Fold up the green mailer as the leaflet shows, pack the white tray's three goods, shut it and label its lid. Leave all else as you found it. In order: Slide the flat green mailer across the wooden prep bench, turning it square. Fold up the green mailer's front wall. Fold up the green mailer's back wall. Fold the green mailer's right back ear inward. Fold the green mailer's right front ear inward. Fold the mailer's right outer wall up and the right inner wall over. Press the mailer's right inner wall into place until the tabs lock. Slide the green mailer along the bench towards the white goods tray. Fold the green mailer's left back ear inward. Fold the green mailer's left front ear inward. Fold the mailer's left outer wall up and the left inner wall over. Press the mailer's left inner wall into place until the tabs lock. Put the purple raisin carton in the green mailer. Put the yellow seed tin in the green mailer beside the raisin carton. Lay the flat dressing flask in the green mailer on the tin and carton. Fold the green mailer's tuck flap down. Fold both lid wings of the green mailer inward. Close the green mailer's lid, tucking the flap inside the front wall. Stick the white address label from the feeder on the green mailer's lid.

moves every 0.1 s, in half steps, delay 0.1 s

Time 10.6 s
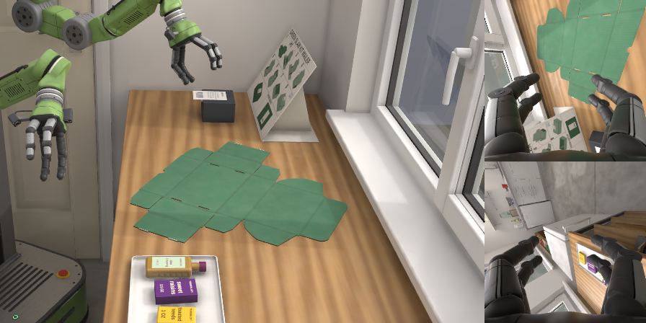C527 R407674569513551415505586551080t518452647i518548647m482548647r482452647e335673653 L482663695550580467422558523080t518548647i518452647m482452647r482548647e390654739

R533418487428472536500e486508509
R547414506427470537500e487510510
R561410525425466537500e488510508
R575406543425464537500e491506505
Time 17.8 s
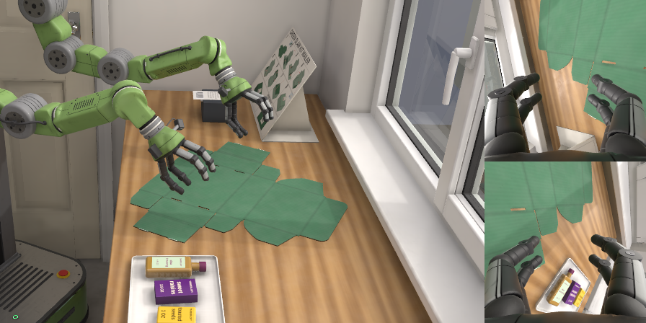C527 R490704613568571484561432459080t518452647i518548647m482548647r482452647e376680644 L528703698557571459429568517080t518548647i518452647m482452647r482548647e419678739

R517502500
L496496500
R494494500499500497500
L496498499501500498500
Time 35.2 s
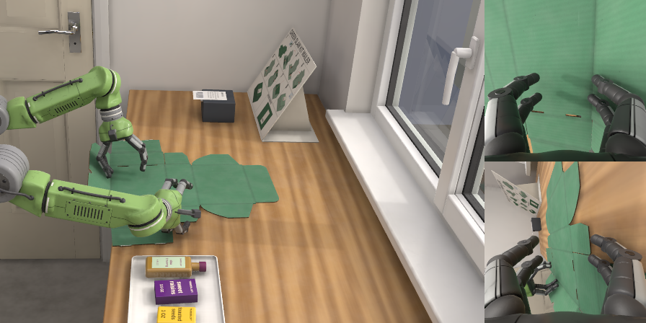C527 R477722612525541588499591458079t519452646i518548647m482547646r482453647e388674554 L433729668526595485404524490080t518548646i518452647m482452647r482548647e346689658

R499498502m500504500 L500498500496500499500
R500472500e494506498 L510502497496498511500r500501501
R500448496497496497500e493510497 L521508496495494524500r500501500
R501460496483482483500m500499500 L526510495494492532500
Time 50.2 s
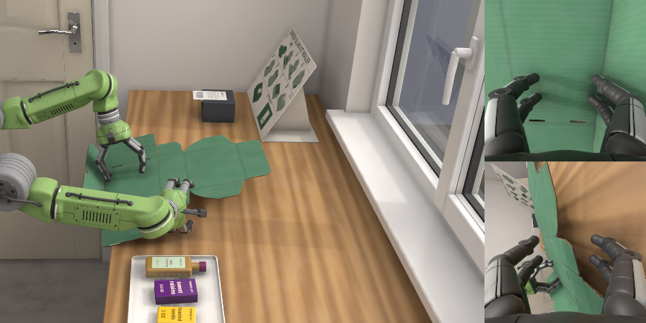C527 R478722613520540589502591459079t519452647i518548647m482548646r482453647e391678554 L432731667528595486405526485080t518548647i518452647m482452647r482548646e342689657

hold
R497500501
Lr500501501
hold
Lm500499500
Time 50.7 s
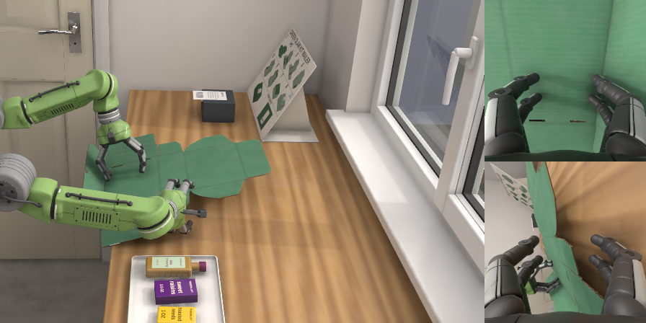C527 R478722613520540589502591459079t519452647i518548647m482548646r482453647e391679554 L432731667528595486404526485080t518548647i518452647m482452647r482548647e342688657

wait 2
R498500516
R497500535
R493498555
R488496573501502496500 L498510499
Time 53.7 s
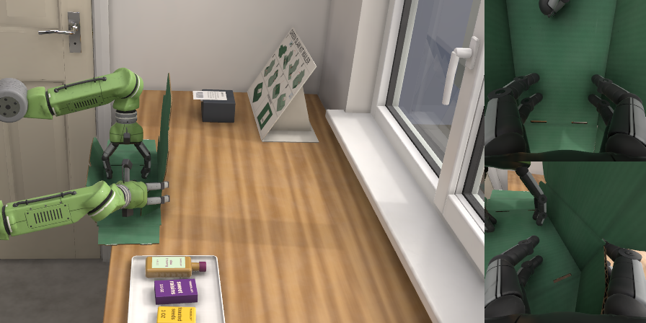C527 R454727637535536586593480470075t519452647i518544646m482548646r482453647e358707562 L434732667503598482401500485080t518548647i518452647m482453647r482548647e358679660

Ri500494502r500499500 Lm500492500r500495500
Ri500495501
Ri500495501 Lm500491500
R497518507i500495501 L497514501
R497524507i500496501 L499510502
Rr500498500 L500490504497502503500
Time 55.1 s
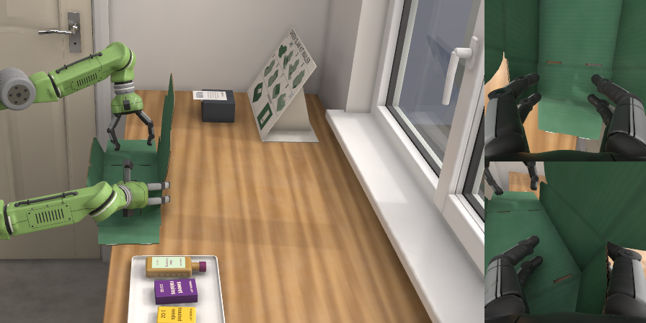C527 R454728637534536587594481471079t519452647i518547647m482549647r482453646e359707562 L434724701521594474403516481080t518548647i518452647m482451647r482548647e357677675

L526498571493496486500
Rr500497501 L539508533487496488500
Ri500497500m500500499 L544514498480496490500
Ri500498500r500496501 L534516464467494487500
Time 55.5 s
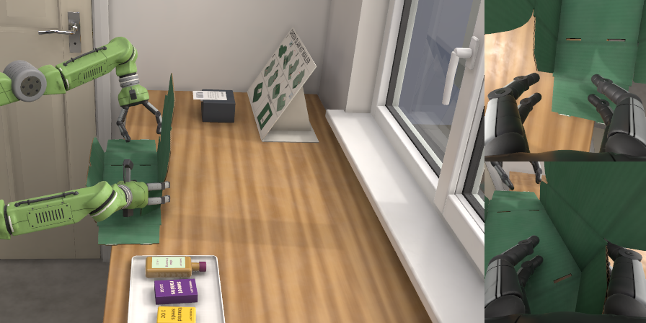C527 R454728637534537587594481472079t519452647i518547647m482548647r482453646e359707562 L441724713531588464406524476080t518548647i518452647m482451647r482548647e362675687

L521516442455494484500
L511518429449492482500
L508516426449490482500
Rr500496501 L505514422449488482500
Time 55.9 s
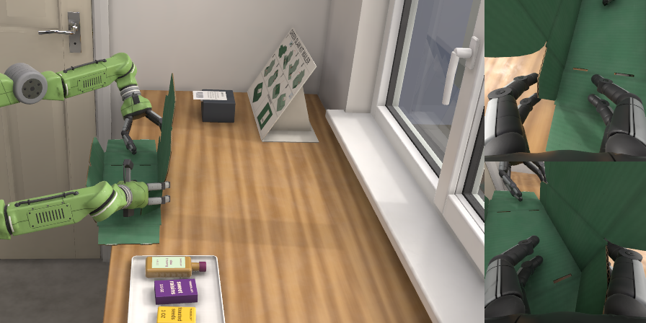C527 R454728637533537587594481472079t519452647i518548646m482548646r482453646e359707562 L445726701543569442410525464080t518548647i518452647m482451647r482548647e360678688

Ri500498500 L503512422451488483500
Rr500495501 L500508425458488485500
L496508429468488487500m500502500
Rm500499500 L497516449481494493500
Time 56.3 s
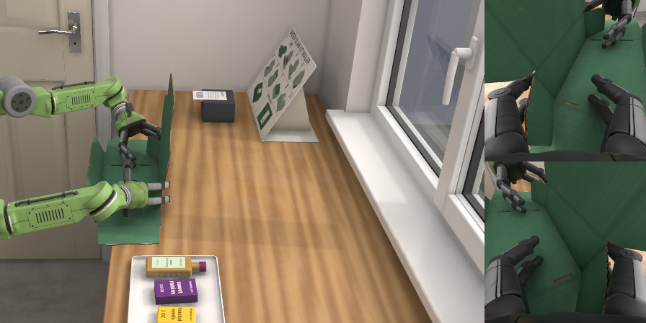C527 R454728637533537587594481472079t519452647i518548646m482548646r482453647e359707562 L446727685556543429417521448081t518548647i518451646m482450647r482548647e354686682

Rr500494501 L500522474m500502500
Ri500501500 L500526485i500506501
Rr500493501 L500532483499502502500i500507501
Rr500492501 Li500508501
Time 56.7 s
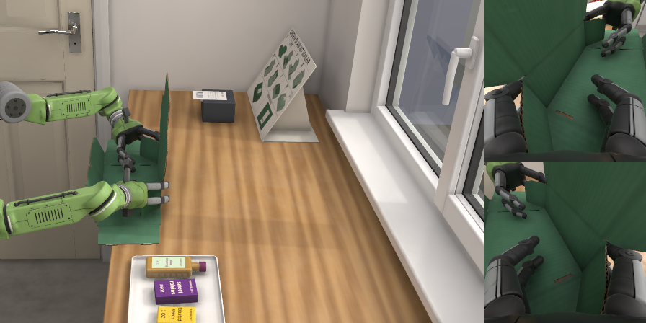C527 R453728637534536587594481472079t519452647i518548646m482548646r482455647e359707562 L446728682558537427419520445085t518548647i518448646m482452647r482546646e352689680

Li500508501m500502500r500502501
Rr500490500 L501530486i500509501
Li500509501r500503502
Rr500489500 L500530485503500499500i500510501r500504502
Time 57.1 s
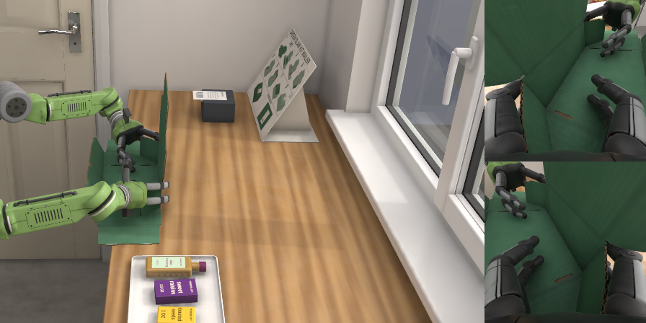C527 R453728637534536587594480471079t519452647i518548646m482548646r482455647e359707562 L446728682558537427418519445083t518548647i518449646m482452647r482546645e352689680

hold
Rr500488500 Li500510501r500505502
Rm500500501
Rr500488500 Lr500506502
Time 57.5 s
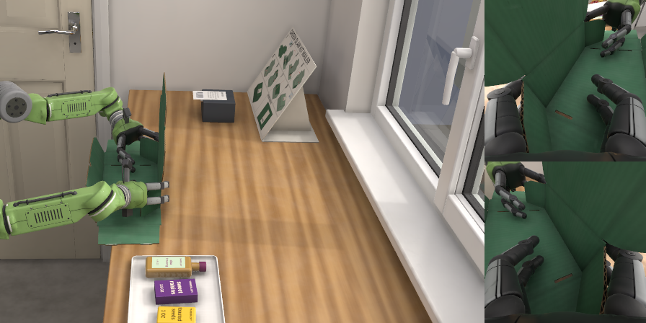C527 R453728637534536587594480471079t519452647i518548646m482548646r482454647e359707562 L446728682558537427419519445082t518548647i518451647m482452647r482546646e352689680

Rr500487500 Li500509501m500501500
hold
R499522502497500501500 Li500509501r500507502
R499508487495498502500m500500499r500486499 Li500509500
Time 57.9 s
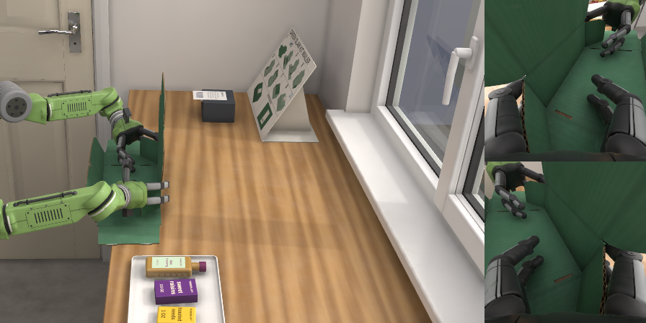C527 R453728637534536587594480471079t519452647i518548646m482548647r482454647e359707562 L446728682558537427418519445080t518548647i518452647m482453647r482546646e352689680

R498492467491494505500
R500482446479484509500m500501499 Lr500507501
R502482432466476510500r500501500 Li500506500m500499500r500507501
R489498420457478515500r500509500
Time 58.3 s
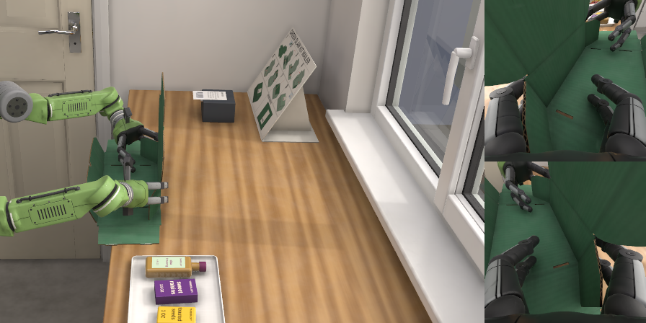C527 R453725627522550584597481485079t519452647i518548646m482548646r482441646e364702560 L446728682557537427418518445078t518548647i518454647m482453647r482547647e352689680

R470512423453484520500r500510500 Li500505500
R457508461448498522500 Li500504500r500508501
R455496506445512523500m500499500
R459490533444518521500 Li500503500r500508500
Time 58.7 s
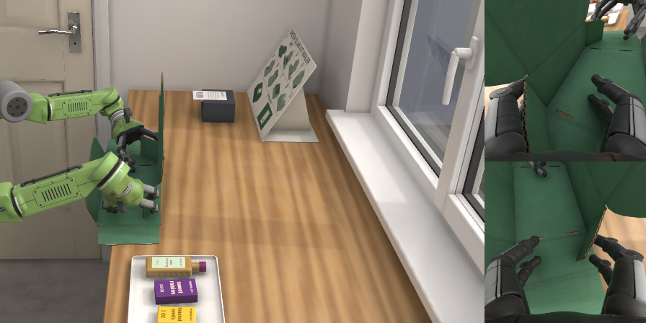C527 R445726618511575565599490494081t519453647i518550646m482549646r482451646e366697560 L446728682557537427418518445078t518548647i518454647m482452647r482547647e352689680

R467490545447518520500
R479496548466512514500i500496501r500501501 Li500502500r500509500
R490500548
R501504546 Li500502501r500509501
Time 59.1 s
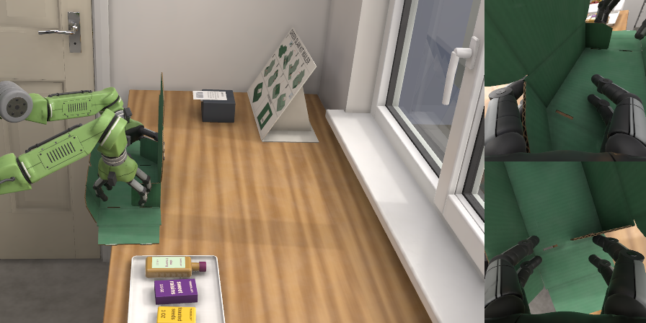C527 R439725626507592539599498485081t519452647i518550646m482548646r482451646e367688571 L446728682557537427418518445078t518548647i518454646m482452647r482547646e352689680

R510502545i500496500 Li500501501m500499500r500509501
R517502539500500500500
R519502529 Lr500510501
R517502517i500501500 Li500503500
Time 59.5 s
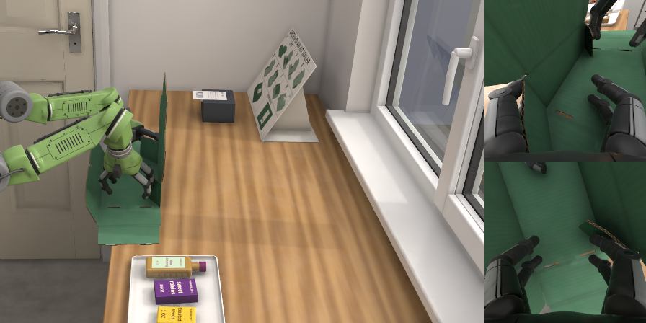C527 R441725636507592538599499485077t519452647i518545647m482548646r482452647e370685576 L446728682557537427418518445081t518548647i518451647m482452647r482547646e352689680

R510500506
R493488484i500502500
R476468462i500503500 Li500504500
R467444448 Lr500510502
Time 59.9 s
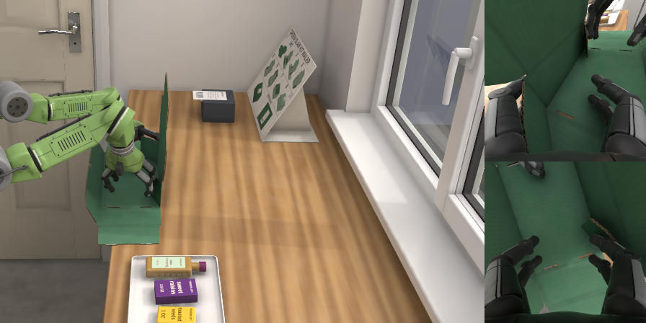C527 R441723635507592538599499485077t519452647i518546647m482548646r482452647e371684577 L446728682557537427418518445081t518548647i518451647m482452647r482548646e352689680

R464428440503498499500i500503500
R456446426518490492500
R448474410534480486500i500501500 Lr500511501
R442488402542476482500
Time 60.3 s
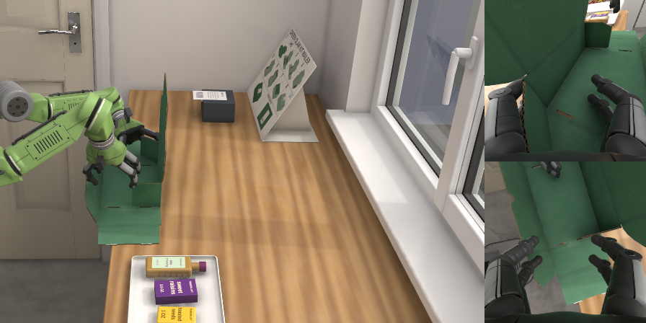C527 R430710619511586551599493491080t519452647i518548647m482548646r482452647e358688564 L446728682557537426418518446080t518548647i518452647m482452647r482547647e352689680

R444496409540478481500
R462544444526486489500 L499530482
R488592480 Lr500512501
R517596500 Lm500501500r500513500
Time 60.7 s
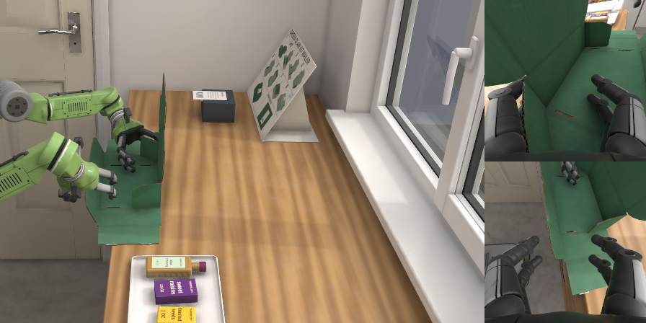C527 R422715607513573567599484499080t519452647i518548647m482548646r482452647e345696555 L446728682557537427418518446080t518548647i518452647m482452647r482546647e352689680

R541568506
R559528509 Lr500514500
R568498514
R561482525 Li500503500
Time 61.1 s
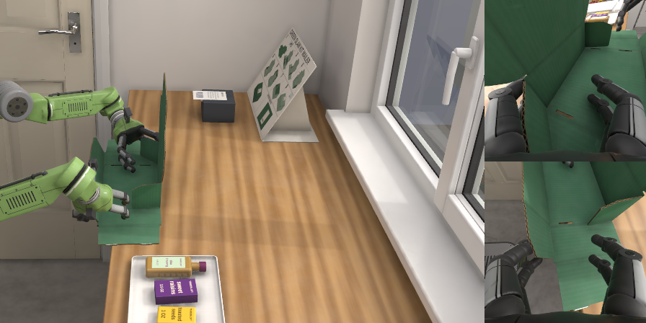C527 R431727609511573568599485500081t519452647i518548647m482548646r482452647e349700555 L446728682557537427418518445080t518548647i518452647m482452647r482547647e352689680

R549480535 Lr500514500
R534482544
R521486549501500498500
R509492549t500502499 Lr500514500
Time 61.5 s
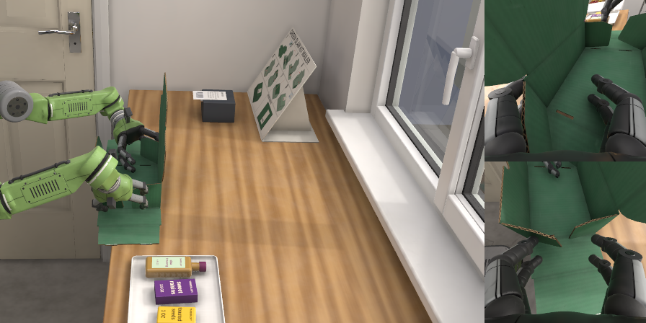C527 R441723617511573567599485500081t519451647i518548647m482548646r482452647e360696559 L446728682557537427418518445080t518548647i518453647m482452647r482547647e352689680

R499500534 Lr500514499
R501504477
R502506425i500499500 Li500502500
R502504436
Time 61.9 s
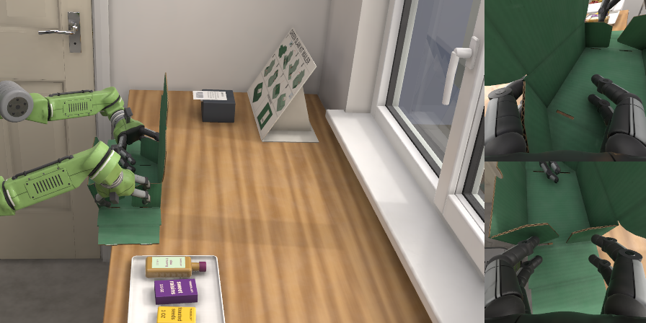C527 R441723615512573568599484500079t518453646i518548647m482548646r482452647e361695559 L446728682557537427418518445080t518548647i518453646m482452647r482548646e352689680

R500504474t500499501
Lm500500499r500514500
hold
hold
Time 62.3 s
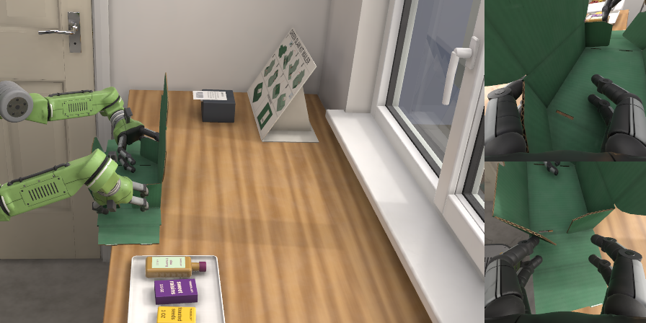C527 R441723612512573568599484500080t518452647i518548647m482548646r482452647e360695558 L446728682557537427418518445080t518548647i518452646m482453646r482548646e352689680

Lm500499500r500514500
R503502497
R505504498
R505502498 Lm500499501
hold
Lm500500501r500515501
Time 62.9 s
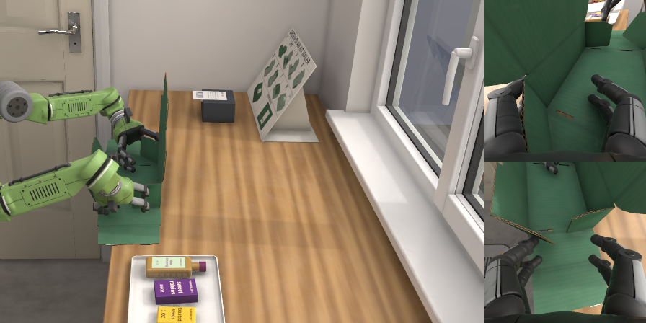C527 R442723612512573568599484500080t518452647i518548647m482548646r482452647e361695558 L446728682557537427418518445080t518548647i518452646m482451646r482548646e352689680

hold
Lm500501500
hold
Lm500501500
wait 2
R483502457510502502500t500503500i500497500m500496501r500503500
R463502414522502504500t500505500i500495500m500495501r500504500
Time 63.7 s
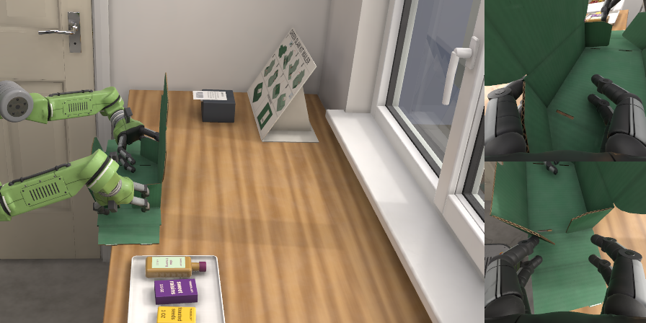C527 R440723609512571569599485499079t518452647i518547647m482547646r482452647e359696556 L446728682557537427418518445080t518548647i518452646m482452647r482548647e352689680

R455502398526502504500m500496500
R457506399526502504500t500499500i500500499m500500499r500500499 Li500502501
R456518405526502504500t500505499i500491499m500490499r500510499 Lr500515499
R453534414524500505500t500501500i500499500m500499500r500502500 Lr500516499
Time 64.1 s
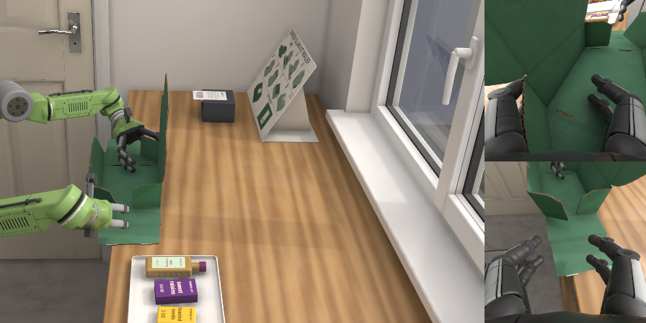C527 R432723590512558580599487495073t518455647i518544646m482544646r482455647e350699549 L446728682557537427418518445081t518548647i518451647m482452647r482548647e352689680

R455554430520500504500t500505500i500492500m500492500r500507500
R461570446516500504500t500499500i500503500m500504500r500497500 Li500503500m500501499
R478582470511500504500i500503500
R493580495 Lr500516499
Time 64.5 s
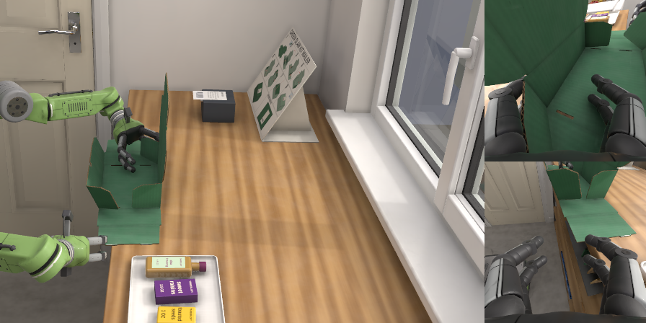C527 R422735577511547588599490492065t518459647i518539646m482539646r482460646e343703545 L446728682557537427418518445081t518548647i518451647m482453647r482548647e352689680

R496556533500500500500
R494520562 Li500503500
R494480552499500497500
R497448529500500496500 Li500504500m500499501
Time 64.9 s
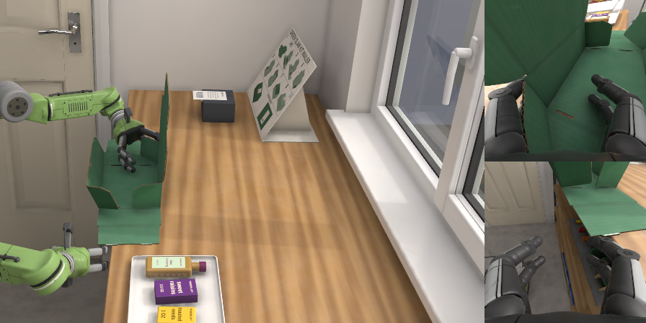C527 R421744585511546588599491493069t518457647i518543646m482543646r482457646e341707547 L446728682557537427418518445081t518548647i518452647m482453646r482548646e352689680

R500432528502500494500
R500432539502500494500
R498440553501502492500
R497450561502502490500
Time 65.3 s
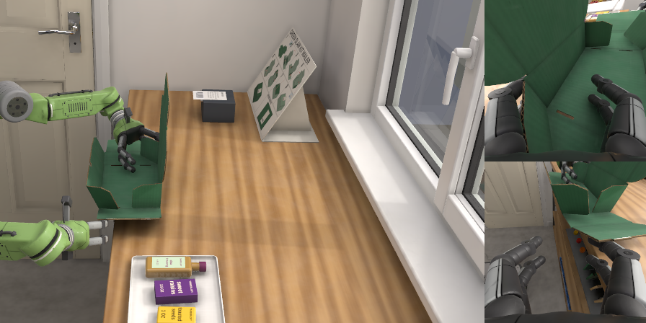C527 R421728594515545588598485491070t518457647i518543646m482543646r482457646e336704550 L446728682557537427418518445080t518548647i518452647m482452647r482548646e352689680

R496460565499504491500
R494470564497506492500 Li500503500
R494482564497506480500
R497492561499506465500i500499501
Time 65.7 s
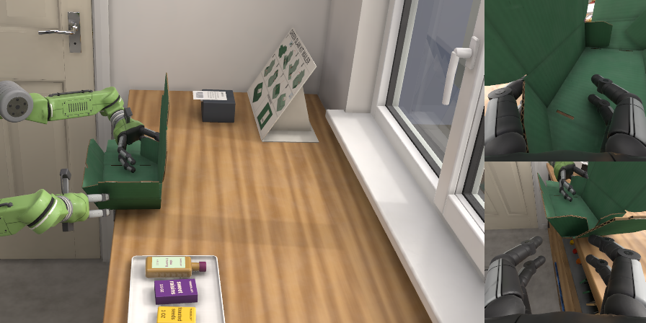C527 R420721606521546586597478488070t518457647i518544646m482543646r482457646e332704551 L446728682557537427418518445080t518548647i518452647m482452647r482548646e352689680

R497498555500506461500
R500500548501506466500
R509502542503506477500
R518502535503504486500i500498500 Lm500500499r500516499
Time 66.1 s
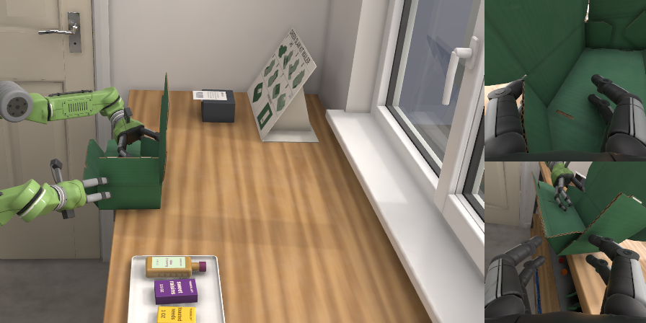C527 R420721619537538585587453484070t518457647i518543647m482543646r482457646e323708552 L446728682557537427418518445080t518548647i518452646m482452647r482548646e352689680

R515502521
hold
hold
R524496510496502505500
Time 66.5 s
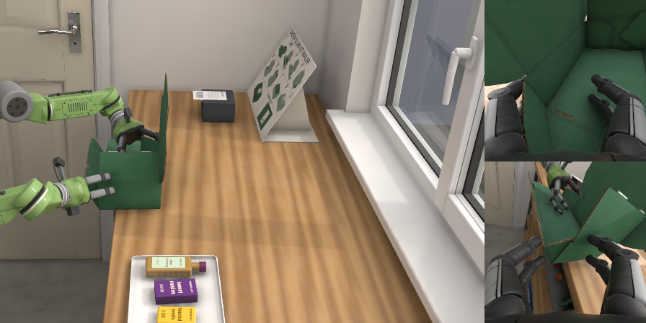C527 R422720622538536585585451482069t518457646i518542647m482543646r482457646e324708552 L446728682557537427418518445080t518548647i518452646m482452646r482548646e352689680

R543492517490506509500
R535490520476508512500
R515494521463510517500 Lm500500501
R511494522451514521500i500499500 Lr500517500
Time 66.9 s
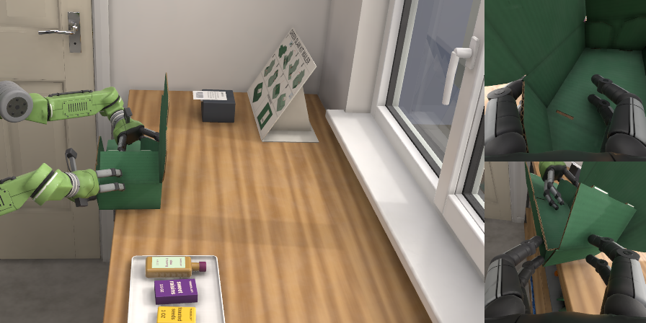C527 R427719625539552576588455485071t518457646i518544647m482543646r482455646e332704555 L446728682557537427418518445081t518548647i518451646m482452646r482548646e352689680

R512496520441516524500
R511500515436514526500r500503500
R510502513435512528500m500498500e582440569
R509506510436508526500t500506500i500491500m500492500r500507500 Li500505501r500518499
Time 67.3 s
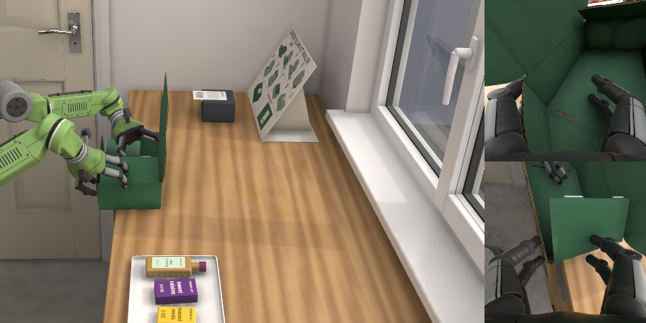C527 R428718628535581547593464492074t518455646i518546646m482543646r482456646e342696562 L446728682557537427418518445081t518548647i518451646m482452647r482547647e352689680

R509510506438504525500t500508500i500490500m500490500r500509500
R508514501447500524500t500509500i500489500m500490500r500509500 Lm500501500r500518499
R509518499456496523500t500507500 L498528484r500518499
R509524495478492523500m500497500r500504500 L497512486i500504500
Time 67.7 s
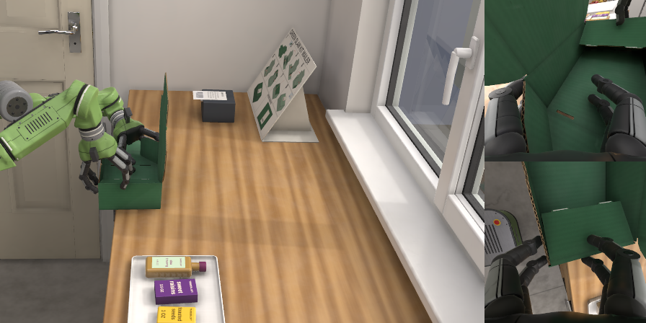C527 R429719629521597509598478502066t519459647i518541646m482534646r482463646e357682577 L446728682558537427419518445080t518548647i518452647m482452647r482548646e352689680

R509532493497488523500t500504500i500495501m500501500r500502500 L497496497507502499500
Rt500503500i500498501r500501500 L500492532524510505500
R502518494501496507500i500502501 L501494572540516512500r500510498
Rt500502500m500502501r500500499 L496496585550516516500i500499500r500502499
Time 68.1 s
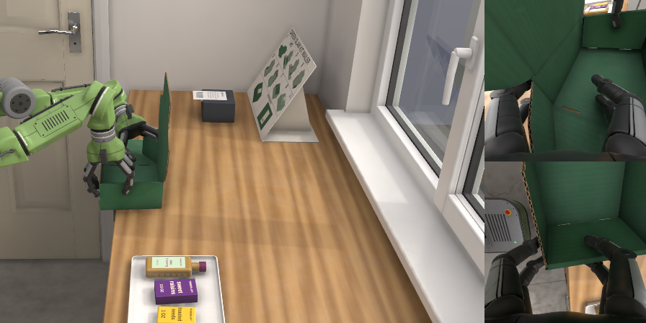C527 R431722628510599506599490509061t519460647i518537646m482534646r482462647e363677581 L446727687553546429415521451077t518548647i518456647m482452647r482563646e354687681

Rt500501500 L492494579553514517500i500497500r500497500
Rt500501500i500501500r500499500 L489488571553510517500r500493501
Rm500501500e502498501 L485480563553508517500i500497500r500491501e513490499
L479468552550506516500r500489501
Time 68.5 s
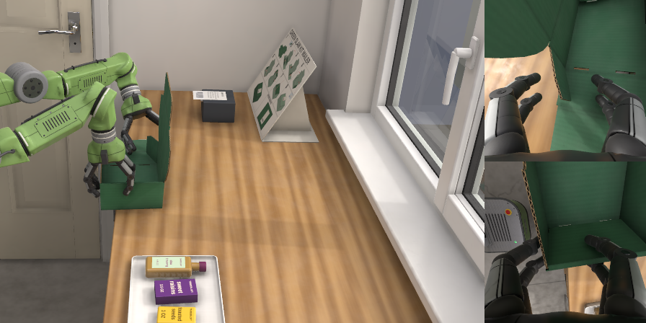C527 R431723629509599507599490509062t519460647i518538646m482536647r482462646e363677581 L444726705539576448408524468079t518548647i518453647m482452647r482559646e360677688

Rm500502500 L468460537544504513500r500491501
L454448503529504509500r500494500
Ri500501501 L446444468512504507500
L463454431493504506500r500498500
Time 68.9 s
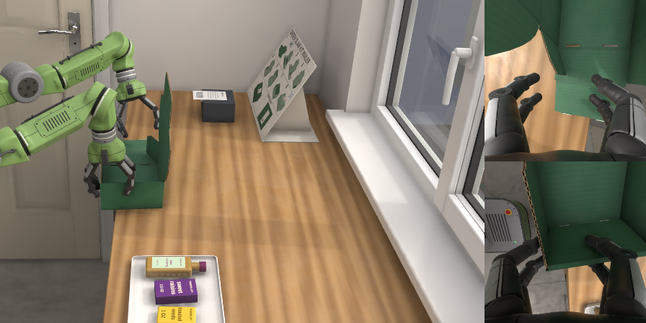C527 R431723629509599507599490509062t519460647i518538646m482536646r482461646e363677581 L434715710530590469405523478080t518548647i518452647m482452647r482549647e356675682

L487474404476504506500r500499500
Rt500497500i500503500m500505500r500497500 L503490389465506506500
L510498383462506504500
Rm500505500 L513508380462508504500
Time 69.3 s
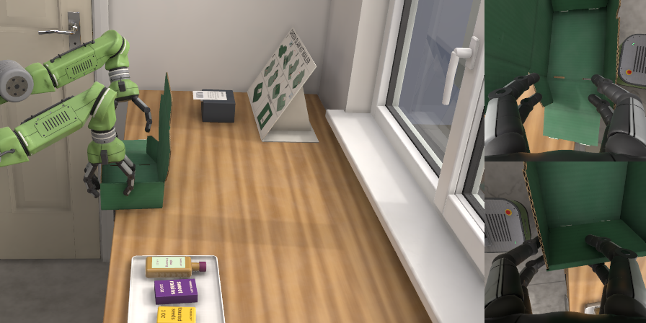C527 R431723629509599507599490509064t519459647i518539646m482538646r482460646e363677581 L433712691526585453404517477080t518548647i518452647m482452647r482548647e354672677

Rt500498500i500504500m500505500r500497500 L515518381463510507500
Rt500499500m500505500r500498500 L516528384463510507500
Ri500504501m500506501 L518534386465510507500
L519540389465510506500
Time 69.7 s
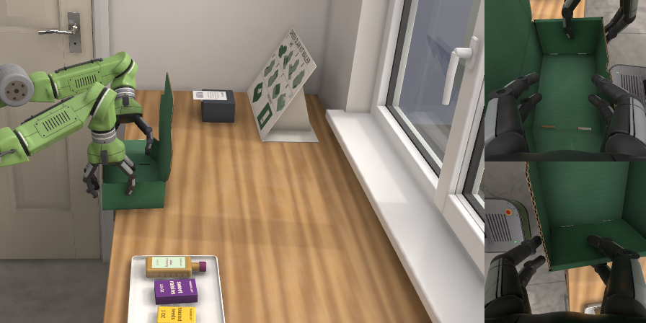C527 R431723629509599507599490509069t519457647i518542646m482542646r482457646e363677581 L437718663517569429402505481080t518548647i518452647m482452647r482548647e358674672

L517542393466510504500
Ri500502500 L512548406470506501500
Rm500502500 L509550424475502498500
L504532457486500499500
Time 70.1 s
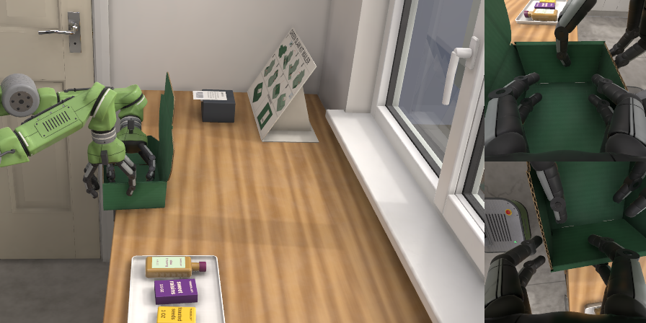C527 R431723629509599507599490509070t519457647i518543647m482544647r482457646e363677581 L440726645512554417401500486080t518548647i518452647m482452647r482548647e361679669

L500510483494500500500
Rm500501499
Rm500500499
hold
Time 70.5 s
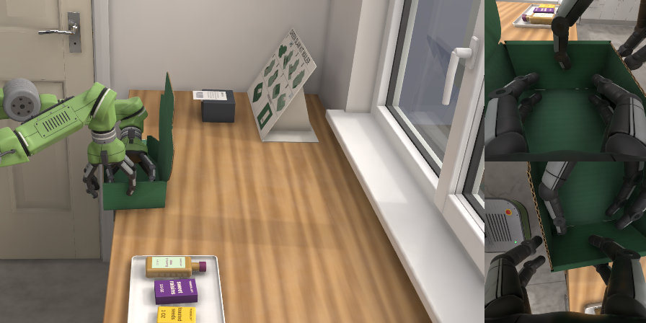C527 R431723629509599507599490509071t519457647i518544646m482545647r482457646e363677581 L440729642512550414401500486080t518548647i518452647m482452647r482548647e362682668

hold
Ri500500501m500499500 L500498496
hold
hold
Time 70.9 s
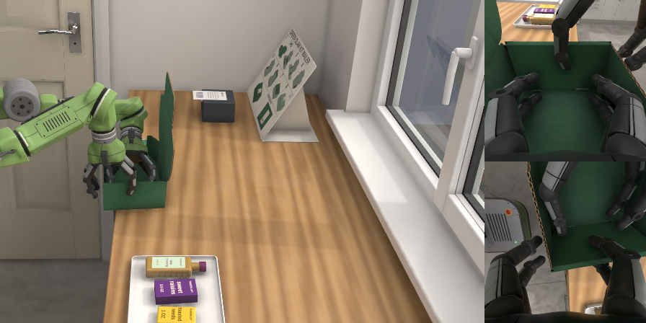C527 R431723629509599507599490509071t519457647i518544647m482544646r482457646e363677581 L441729642512550414401500486080t518548647i518452647m482452647r482548647e362682668

Rm500499501
Rm500498501
hold
Ri500499500
Rm500498500
Ri500499499
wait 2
R510502497499494502500m500498500e504498501 L509500488501492498500e494516493
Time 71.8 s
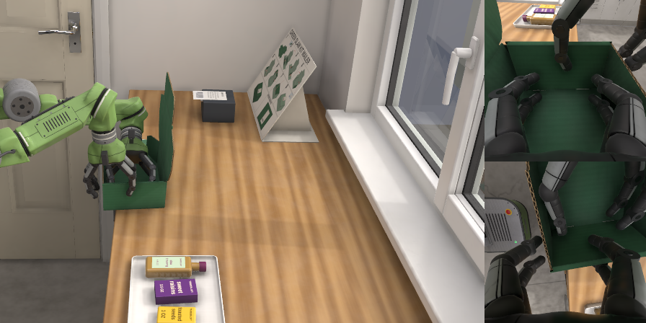C527 R431723628509599506599490509070t519457647i518543646m482543647r482457646e363677581 L441729642512550414401500486080t518548647i518452647m482452647r482548647e362682668

R518502499499488502500 L516500476501486498500
R515500500 L513500473
R506500502500496500500 L508498475
R499500504m500501500 L503500475
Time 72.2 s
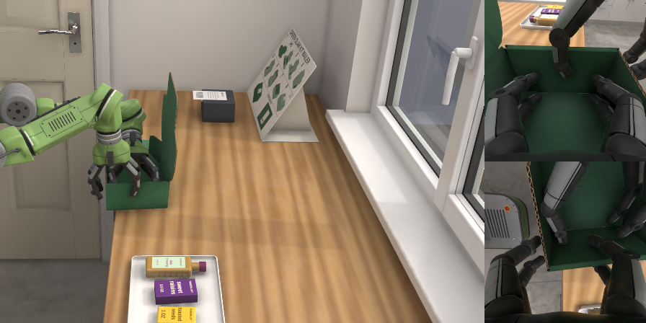C527 R434724628508600506599491515069t519457647i518543646m482541647r482457646e366676582 L444729638518550415402500480080t518548647i518452647m482452647r482548647e361684666

R495498507 L502500475
R493498512m500501500 L501500470500500500500
R493498517m500501500 L502500468t501500500
R494498521 L502502468t501501500i500502501
